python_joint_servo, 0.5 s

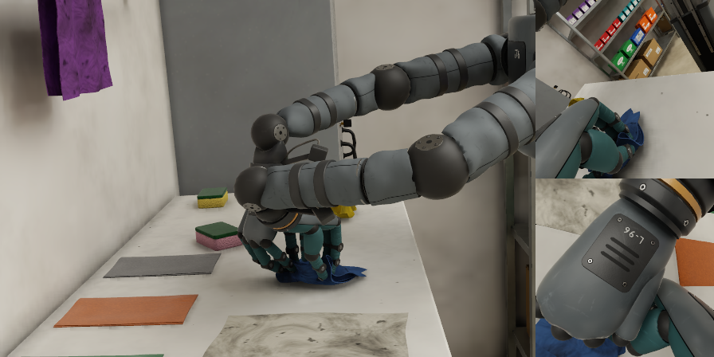R joints 83 -14 -102 28 100 -70 -13, 503 71 29, -29 -36 -89, 50 73 -46, 0, tips 16 34 124, 21 48 125, 4 48 126, -13 47 122, -27 49 109. L joints 62 31 -65 57 115 -93 -106, 440 107 30, -6 -25 -97, 57 79 -24, 0, tips 14 -38 124, 20 -53 124, 4 -51 127, -13 -47 121, -27 -49 109. Torso joints 774. Camera 379 1201 401, 13 -97 -19, -99 -11 -8
right.servo_j([1.449, -0.247, -1.788, 0.488, 1.748, -1.215, -0.232])
right.gripper.move(0.000)
right.move_thumb(0.016, 0.034, 0.124)
right.move_index(0.021, 0.048, 0.125)
right.move_middle(0.004, 0.048, 0.126)
right.move_ring(-0.013, 0.047, 0.122)
right.move_little(-0.027, 0.049, 0.109)
left.servo_j([1.086, 0.532, -1.139, 0.992, 2.013, -1.621, -1.850])
left.gripper.move(0.000)
left.move_thumb(0.014, -0.038, 0.124)
left.move_index(0.020, -0.053, 0.124)
left.move_middle(0.004, -0.051, 0.127)
left.move_ring(-0.013, -0.047, 0.121)
left.move_little(-0.027, -0.049, 0.109)
torso.move(0.774)

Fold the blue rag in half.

right.servo_j([1.467, -0.043, -1.658, 0.860, 1.582, -1.198, -0.028])
right.move_thumb(0.021, 0.077, 0.101)
right.move_index(0.018, 0.024, 0.112)
right.move_middle(0.006, 0.035, 0.119)
right.move_ring(-0.013, 0.048, 0.122)
left.servo_j([1.114, 0.551, -1.138, 1.073, 2.014, -1.633, -1.793])
left.move_thumb(0.021, -0.078, 0.100)
left.move_index(0.020, -0.035, 0.114)
left.move_middle(0.006, -0.035, 0.118)
